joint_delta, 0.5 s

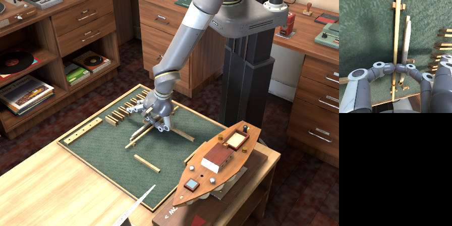R joints -57 63 -28 113 37 19 63, 468 169 846, 10 -24 -97, 37 -89 26, 0, tips 0 -14 158, 30 118 162, 0 9 160, -30 119 162. Torso joints 927. Base. Camera 888 1158 1806, -34 -69 -64, -89 46 -2

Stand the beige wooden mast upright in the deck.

R499374538594535369483501t500505497i500491507m500492496r500491507 B500500500
